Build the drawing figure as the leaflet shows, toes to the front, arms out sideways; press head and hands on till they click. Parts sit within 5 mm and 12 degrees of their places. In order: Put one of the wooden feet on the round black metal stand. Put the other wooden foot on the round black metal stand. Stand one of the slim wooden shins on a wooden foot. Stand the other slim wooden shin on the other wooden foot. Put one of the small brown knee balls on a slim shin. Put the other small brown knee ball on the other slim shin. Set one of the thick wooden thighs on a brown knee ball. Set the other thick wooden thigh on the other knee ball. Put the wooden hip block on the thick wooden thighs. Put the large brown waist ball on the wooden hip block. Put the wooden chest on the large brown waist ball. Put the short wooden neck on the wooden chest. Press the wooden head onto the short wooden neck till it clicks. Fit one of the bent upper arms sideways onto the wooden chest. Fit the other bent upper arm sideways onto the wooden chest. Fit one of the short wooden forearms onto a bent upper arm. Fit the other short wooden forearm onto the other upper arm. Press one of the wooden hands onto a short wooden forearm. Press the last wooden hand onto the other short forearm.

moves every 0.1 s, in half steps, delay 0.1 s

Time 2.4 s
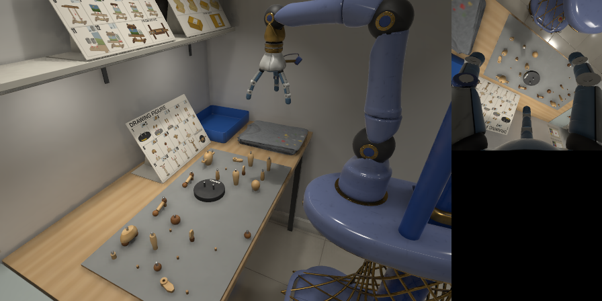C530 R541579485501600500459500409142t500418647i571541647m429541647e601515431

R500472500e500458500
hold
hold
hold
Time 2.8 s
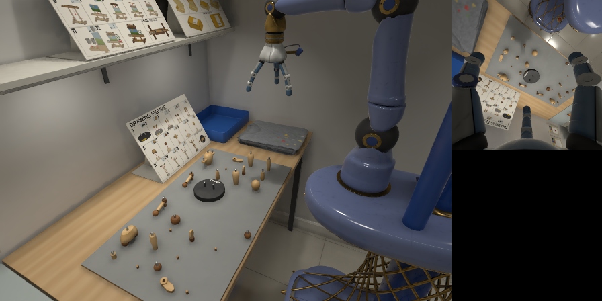C530 R541573485501600500459500409142t500418647i571541647m429541647e601507431

hold
hold
hold
R500498500 B505506500
B514518500
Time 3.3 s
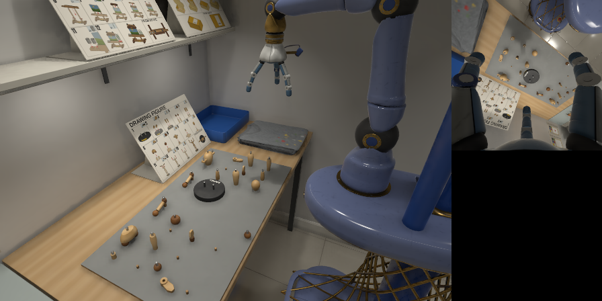C530 R541573485501600500459500409142t500418647i571541647m429541647e601508431

B524530500
B530537501
B531538501
B526534500
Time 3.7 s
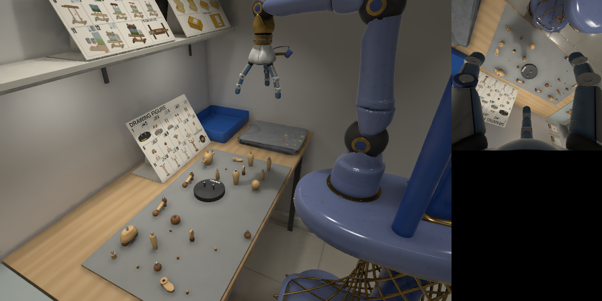C530 R526573477501600500460500409142t500418647i571541647m429541647e584508422

B519524500
B509512500
hold
hold
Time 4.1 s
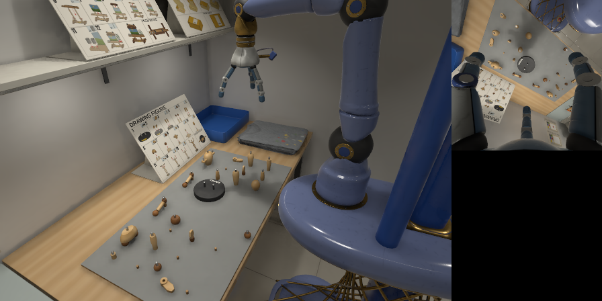C530 R516573472501600500460500409142t500418647i571541647m429541647e577508418

hold
hold
hold
hold
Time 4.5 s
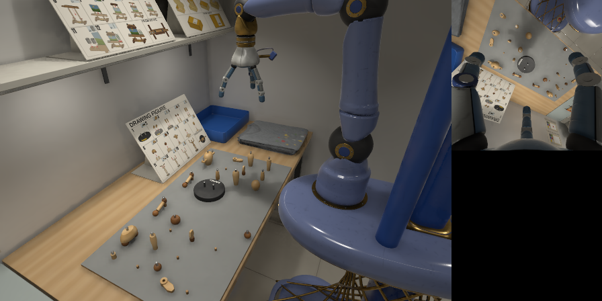C530 R517573472501600500460500409142t500418647i571541647m429541647e577508418

hold
hold
R489514479500502500500t500505500i495497500m505497500
R475532457500506500500t500511500i491495500m509495500
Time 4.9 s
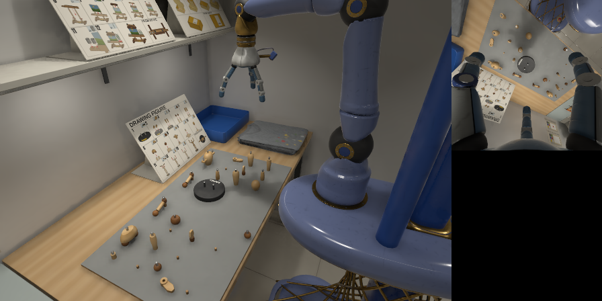C530 R517574472501600500459500409142t500418647i571541647m429541647e577508418

R460552435500510500500t500511500i490494500m510494500
R453562421500514500500t500509499i491495499m509495499
R449568414500516500500t500507500i491495500m509495500
R448570412499518503500t500505500i490495500m510494500
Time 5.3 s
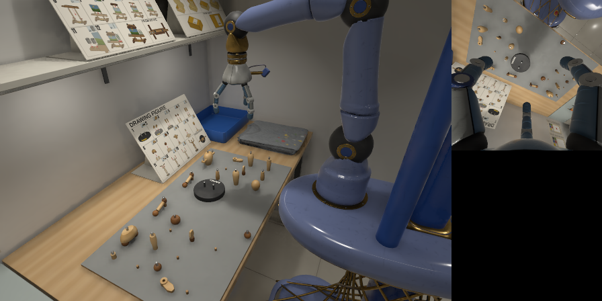C530 R507587455501600500451501413116t500433647i556533647m444533647e576508417

R448572412499520503500t500506500i490494500m510494500
R448570412498522501500t500507500i490494500m510494500
R447570410498524501500t500508500i490494500m510494500
R447570410499526503500t500508500i490494500m510494500
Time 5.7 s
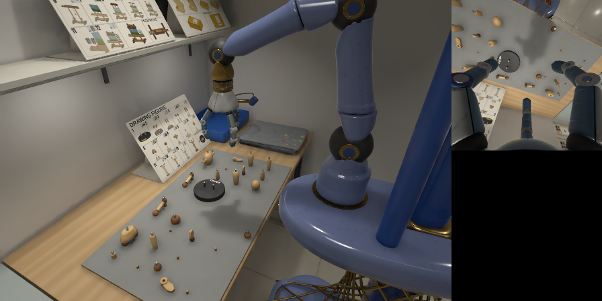C530 R497600439501600500439501420094t500440647i546527647m454526647e571509417

R449570409499526503500t500508500i490494500m510494500
R447570410498526501500t500508500i490494500m511494500
R446572413498526501500t500509500i489494500m511494500
R446572413499526503500t500511500i490495500m509495500
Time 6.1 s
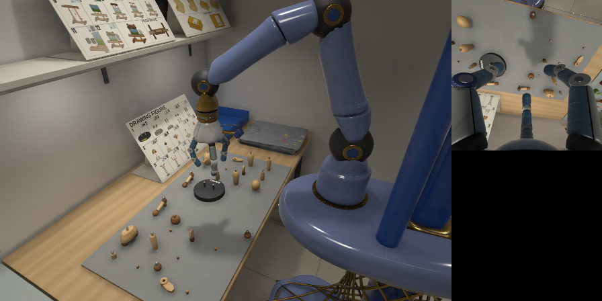C530 R486615420501600500426501433069t500450647i534519647m466519647e558512418

R447570410499526503500t500512500i495497500m505497500
R447570410499526503500t500512500i497498500m503498500
R445572411499524503500t500502499i498498499m502499499
R446572413499524503500t500506499i490494497m510494497
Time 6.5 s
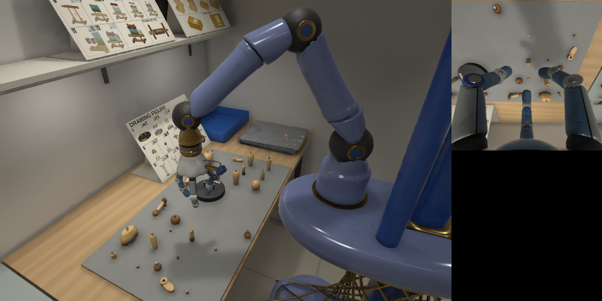C530 R474632399501600500413501450048t500465647i526515647m474515647e538522412

R448570412499524503500t500503500i499500500m501500500
R448570412499522503500t500504501i502501501m498501501
R445572411499520503500t500501500i501501500m499501500
R446572413499518503500t500502500i502501500m498501500
